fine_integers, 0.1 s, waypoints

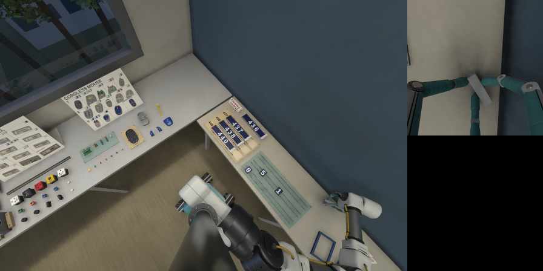R 555 -560 6, 10 -2 -99, 76 -64 9, 25, tips 0 -19 199, 16 9 199, -17 10 199. Base. Camera 18 28 1145, 26 26 -93, 69 -72 -1
55518,-56042,551,27907,12983,1299,2516,0,-1895,19949,1619,943,19942,-1660,978,19942,0,0,0

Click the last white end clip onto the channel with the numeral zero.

55543,-56080,402,27935,12967,1419,41,0,-695,19549,119,43,19442,-160,78,19442,4,-34,-1
